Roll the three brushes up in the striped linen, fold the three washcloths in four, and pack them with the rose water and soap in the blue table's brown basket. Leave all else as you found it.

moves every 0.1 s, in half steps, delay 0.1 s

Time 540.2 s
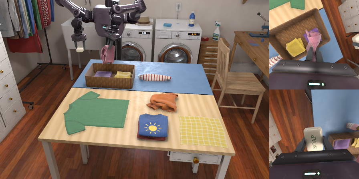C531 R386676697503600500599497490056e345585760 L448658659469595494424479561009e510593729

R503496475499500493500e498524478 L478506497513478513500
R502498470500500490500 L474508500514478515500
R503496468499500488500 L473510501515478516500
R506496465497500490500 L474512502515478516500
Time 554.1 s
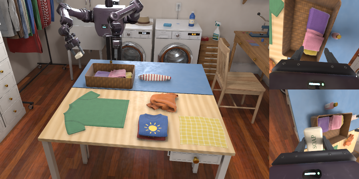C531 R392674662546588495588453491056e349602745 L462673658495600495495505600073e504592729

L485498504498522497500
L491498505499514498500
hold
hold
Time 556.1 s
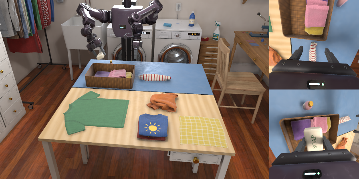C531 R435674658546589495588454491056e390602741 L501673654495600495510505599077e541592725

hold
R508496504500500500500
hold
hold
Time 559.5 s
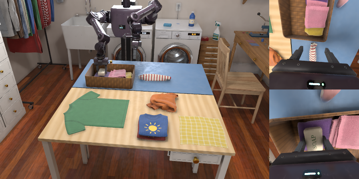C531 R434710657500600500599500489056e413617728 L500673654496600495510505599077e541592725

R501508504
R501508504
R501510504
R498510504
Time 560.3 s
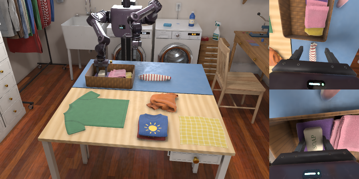C531 R434714657500600500599500489056e413620727 L500673654496600495510505599077e541592725

hold
hold
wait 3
R500498503
hold
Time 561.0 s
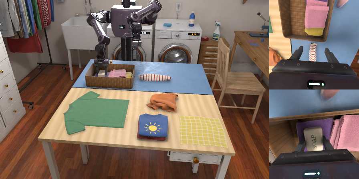C531 R434713657500600500599500489056e414620727 L500673654496600495510505599077e541592725

hold
hold
R501500504500500500517
hold
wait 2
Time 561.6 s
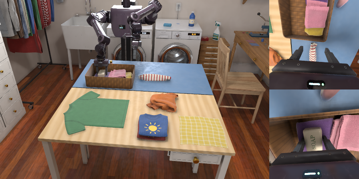C531 R434713657500600500599500489061e414620727 L500673654496600495510505599077e541592725

hold
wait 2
R498498504
R498492504
R499470506
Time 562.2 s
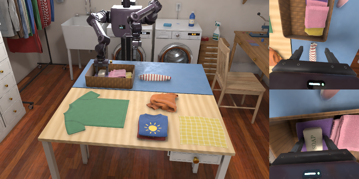C531 R434713657500600500599500489073e414620727 L500673654496600495510505599077e541592725

R498450507
R498444507
R499448506
R501452504500506500500
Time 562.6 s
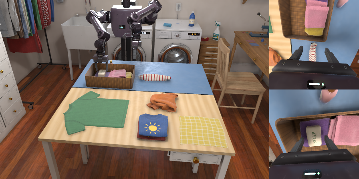C531 R433703657500600500599500489073e412614728 L500673654496600495510505599077e541592725

R501456504500512500500
R501460507500518500500
R501460507500526500500
R502462506500530500500
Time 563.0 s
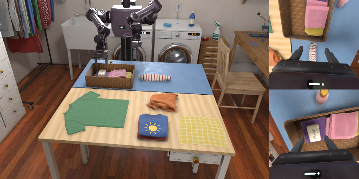C531 R434695658500600500598500481073e412610730 L500673654496600495510505599077e541592725

R502466506500534500503
R503470508500536500500e517490499
R503474508500534500500e520486500
R503478508500532500500e519492498
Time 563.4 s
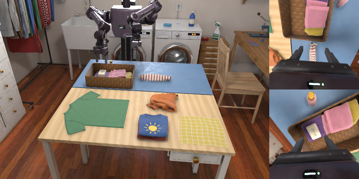C531 R434687658500600500589500454073e413606731 L500673654496600495510505599077e541592725

R502482506500530500500e517494499
R502486506500530500500e516498498
R502484506500530500500e516498498
R502484506500528500500e516498498
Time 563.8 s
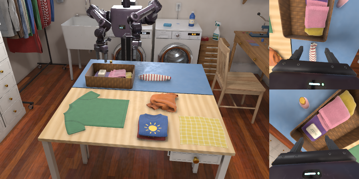C531 R435683659500600500578500437076e414604731 L500673654496600495510505599077e541592725

R502486506500528500500e514498499
R502488506500530500500e514498499
R505488506500530500500e512502499
R505488506500530500500e512502499
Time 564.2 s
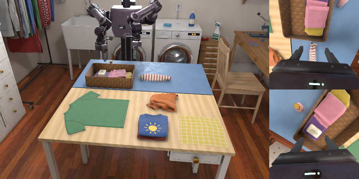C531 R436680659500600500559500419076e415601732 L500673654496600495510505599077e541592725

R502488506500528500500e514498499
R502490506500528500500e514498499
R502490506500528500503e513502497
R502492506500528500500e513504497
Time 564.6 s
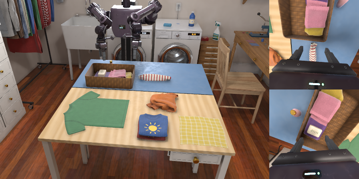C531 R436678659500600500540500408076e416600733 L500673654496600495510505599077e541592725

R502492506500526500500e512500499
R502494506500526500500e512500499
R504494505500526500500
R504496505500524500500
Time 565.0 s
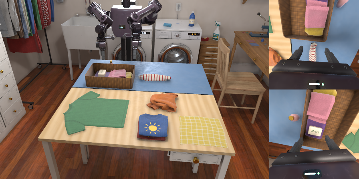C531 R437676659500600500520500402079e417598733 L500673654496600495510505599077e541591725

R504496505500524500500e512504499
R502496506500524500500
R502496506500524500500
R502498506500524500500
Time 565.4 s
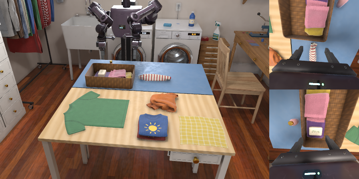C531 R438676660500600500504500400079e417598733 L500673654496600495510505599077e541592725

R502500506500520500500
R500500503500512500500
hold
hold
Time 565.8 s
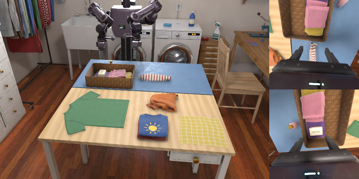C531 R438676659500600500489500401079e418599733 L500673654496600495510505599077e541592725

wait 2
R499498506
hold
R499500506
hold
R499500506
hold
B500501500
B500507500
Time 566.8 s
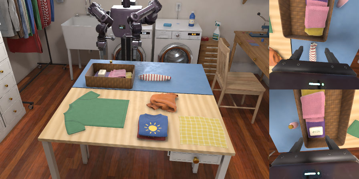C531 R438676660500600500489500401079e417599733 L500673654496600495510505599077e541592725

B500517500
B500529500
B500539500
B501547500
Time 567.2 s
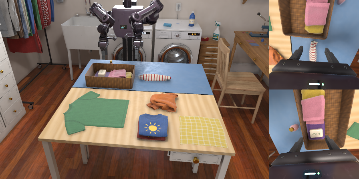C531 R444676659500600500489500401079e424599732 L505673654496600495510505599077e548592724

B501553500
B500557500
B500560499
B501561499
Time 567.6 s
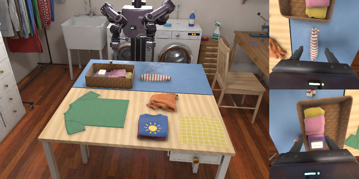C531 R468676656500600500490500401079e447599729 L529673651496600495510505599077e571592721

B501559500
B500555501
B500550500
B500543499
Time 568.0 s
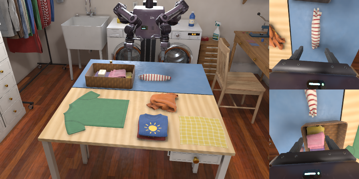C531 R491676654500600500489500401079e473599727 L553673648496600495510505599077e596592718

R494500505499500498500 B500534500
R494500505 B500524500
B500514500
hold
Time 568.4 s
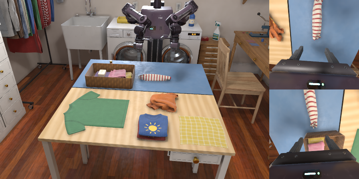C531 R509676652500600500489500401079e487599725 L571673646495600495510505599077e612592716

hold
hold
hold
hold
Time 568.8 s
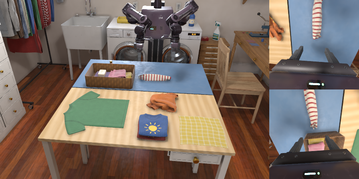C531 R509676652500600500489500401079e488599725 L571673646496600495510505599077e613592716

R505514504 L501518504502500499500
R504532505e504510495 L498538507503500498503
R501544504 L493550508505500496500
R502546503500500500497 L493554508505500496504
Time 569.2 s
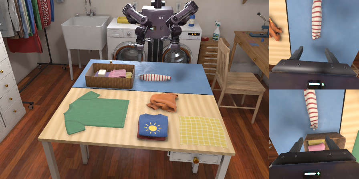C531 R511679652500600500489500401079e488600725 L572677647497600496510504599077e612594715

R505554504 L493560508503500498500
R505560504498500501496 L495566506503500498500e488550479
R505564504 L495570506
R505568504500500500497 L493574508
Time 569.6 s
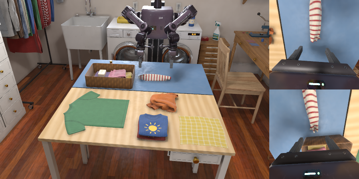C531 R511691652500600500490500401076e487605723 L570690648499600500510500599081e610601711

R504570502 L493572508
R504568502 L495568506e492556483
R502560503 L496560505e493560485
R501554504 L501556504
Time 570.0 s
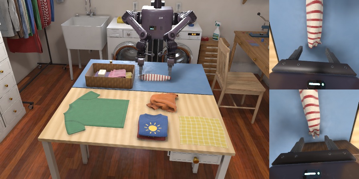C531 R512707652500600500490500401073e487614720 L569707648499600500510500599081e610611708

R500550503 L502550503499500498500
R500542503 L501540502
R498524504 L498524504
hold
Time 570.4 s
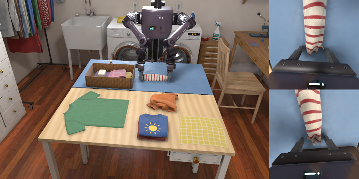C531 R513718651500600500490500401073e488621719 L569718648500600500510500599081e609619706

hold
R501498504
hold
hold
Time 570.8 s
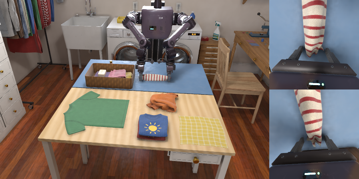C531 R513719651500600500490500401073e488621719 L568719649500600500510500599081e609620706

hold
L498498501
hold
hold
L501498504
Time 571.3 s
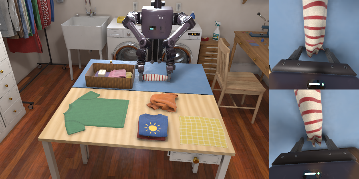C531 R513719651500600500490500401073e488622719 L568719648500600500510500599081e609620706

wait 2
L502500503
R498500504 L502504503
R500502503 L500504503
R500502503500500500495 L500502503500500500494
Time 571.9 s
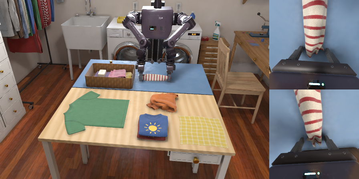C531 R513719651500600500490500401073e488622719 L568720648500600500510500599081e609620706

hold
R499498506
R499500506
hold
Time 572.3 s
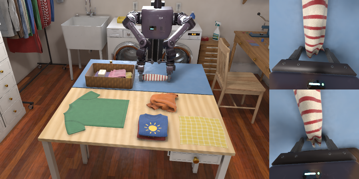C531 R513720651500600500490500401068e488622719 L568720648500600500510500599075e609621706

L500500503
R500500503500500500494 L500502503500500500494
hold
hold
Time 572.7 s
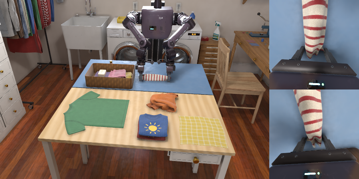C531 R513720651500600500490500401062e488622719 L568720648500600500510500599069e609621706

L501500504
R501500504500500500495 L501502504500500500494
hold
L501502502
R498500504
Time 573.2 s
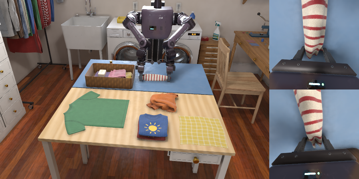C531 R513720651500600500490500401057e489623719 L568721648500600500510500599063e609621706

R498502504500500500494 L501502502500500500494
hold
hold
hold
hold
hold
R500500503
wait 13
R500502503
hold
R500500503
hold
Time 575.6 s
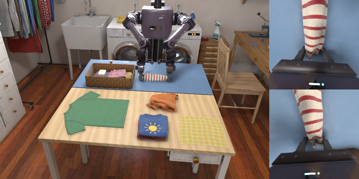C531 R513720652500600500490500401051e489623719 L568721648500600500510500599057e608621706

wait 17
R500502503
hold
R500500503
hold
hold
hold
hold
hold
hold
R500500503500500500495 L502504503500500500494
hold
L501502502
hold
R500502503
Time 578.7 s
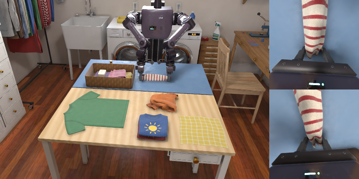C531 R513720652500600500490500401046e489623718 L568721648500600500510500599057e608621706

L501502504500500500497
R500500503 L501502504500500500490
L501502504500500500503
R500500503500500500494 L501504502500500500503
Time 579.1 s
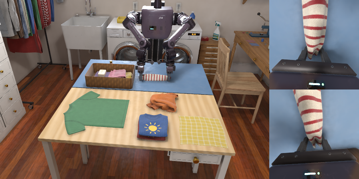C531 R513720652500600500490500401046e489623718 L568721648500600500511500599041e609621706

L501502502
hold
hold
hold
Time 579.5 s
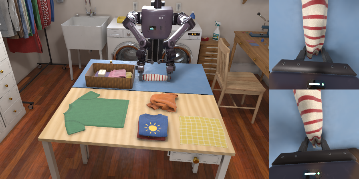C531 R513720651500600500490500401040e489623718 L568721648500600500511500599044e609621706

hold
R500502503500500500494 L500502503500500500494
hold
R501500504 L501504504
